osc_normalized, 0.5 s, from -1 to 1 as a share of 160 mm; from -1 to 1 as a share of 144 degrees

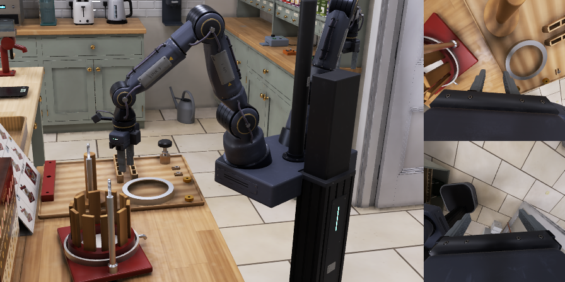R 182 -567 1166, 0 0 -100, 0 -100 0, 110. L 187 547 1026, 2 -4 -100, 48 -88 4, 40. Base. Camera -1118 1427 1704, 68 -64 -36, -68 -73 3

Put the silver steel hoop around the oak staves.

[0.000, 0.000, 0.000, 0.000, 0.000, 0.000, -1.00, 0.329, -0.634, -0.234, -0.013, -0.004, -0.036, 0.27, 0.000, 0.000, 0.000]
